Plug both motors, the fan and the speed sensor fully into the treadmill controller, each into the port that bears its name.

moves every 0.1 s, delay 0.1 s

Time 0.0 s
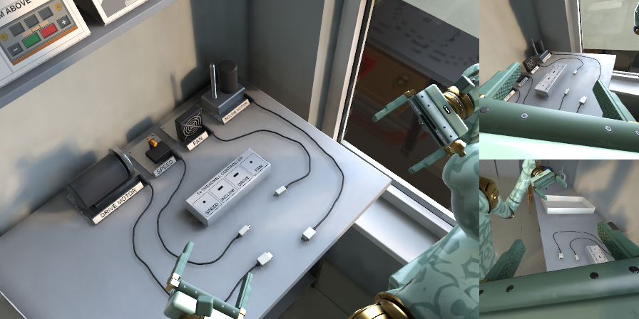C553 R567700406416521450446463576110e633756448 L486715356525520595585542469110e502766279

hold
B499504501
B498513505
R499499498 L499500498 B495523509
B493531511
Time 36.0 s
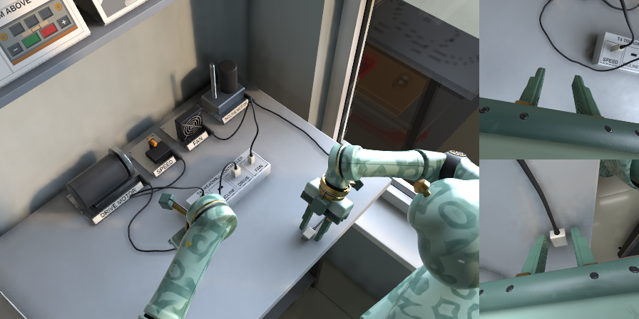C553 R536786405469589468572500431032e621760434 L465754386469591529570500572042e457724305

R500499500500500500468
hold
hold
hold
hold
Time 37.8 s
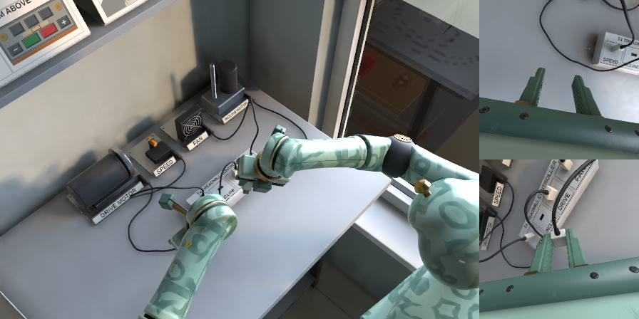C553 R493759427466586539594531515021e579735425 L465755386469591529570500572042e457724305

R470507516529480502500
R476510512529479502500
R483514508529479502500
R490516505528479502500
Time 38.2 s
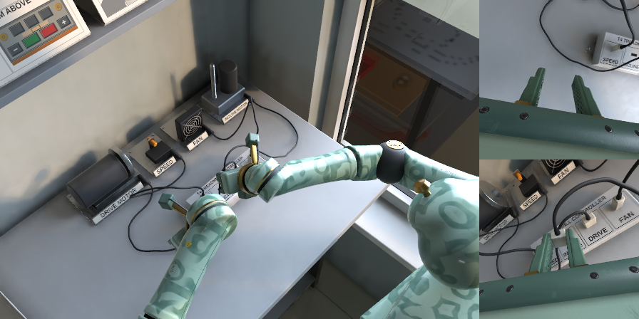C553 R482763433450563559583517553021e579736424 L465754386469591529570500572042e457724305

R495515502524482501500
R499513500519486500500
R500510499511491500500
R500506499
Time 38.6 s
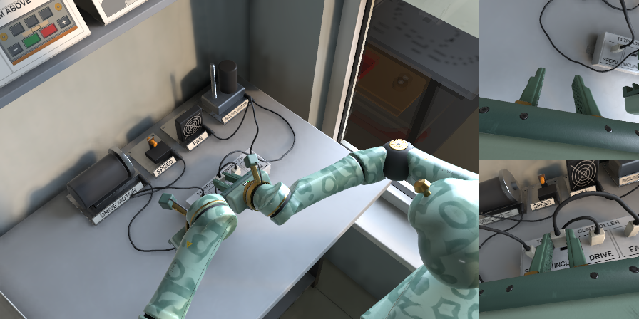C553 R481768433437546562570500571021e582739426 L465754386469591529570500572042e457724305

R501503500501499500500
hold
hold
hold
R500501500500501501500
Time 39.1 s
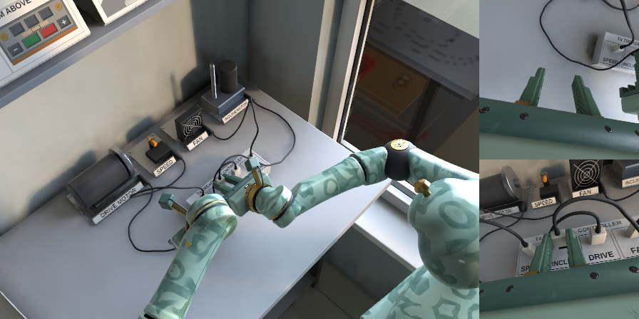C553 R481769433436545562569499573021e584739427 L465754386469591529570500572042e457724305

R500503501501501501500
R500503500
R500503500
R500503500
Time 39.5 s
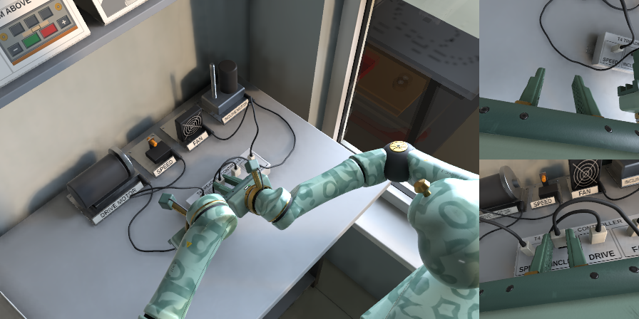C553 R481771434436544563570499572021e583740426 L465754386469591529570500572042e457724305

R500505500
R501506500
R501509500
R500511500
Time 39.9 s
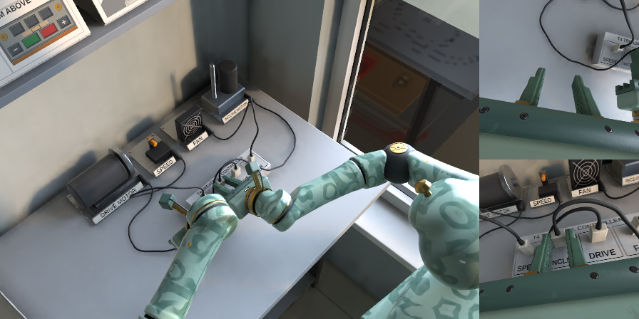C553 R481772434435543563569499572021e583741426 L465754386469590529570500572042e457724305

R500511500
R500511500
hold
hold
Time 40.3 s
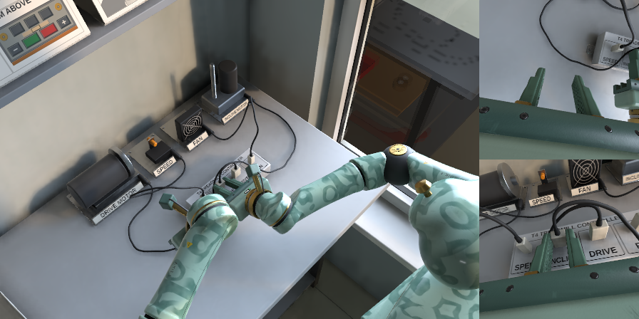C553 R481773434435542563570499572021e583742426 L465754386469590529570500572042e457724305

R500504500
R500502500
R500500500
R500498500
hold
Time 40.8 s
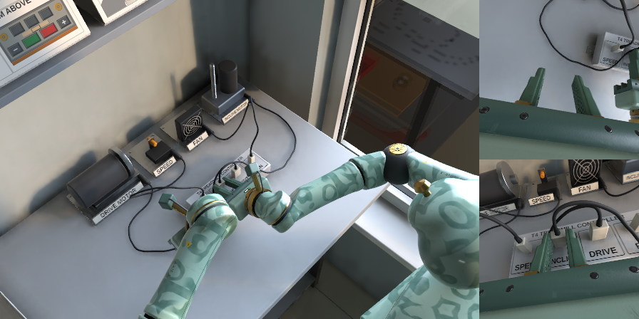C553 R481773434436544563569499572021e583742426 L465755386469591529570500572042e457724305

hold
R501498499500500501521
R501499499
hold
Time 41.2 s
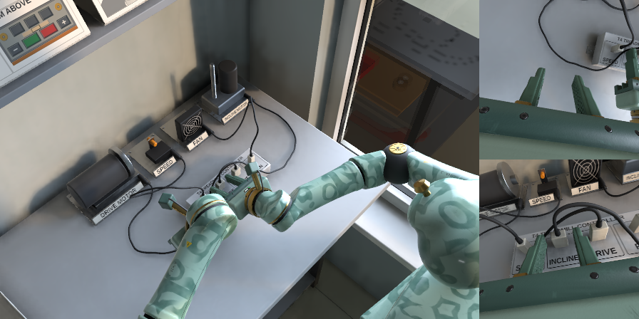C553 R481773433436544563570499572042e584741426 L465754386469590529570500572042e457724305

R503498497e500497502
R512488488
R521477479
R524467476
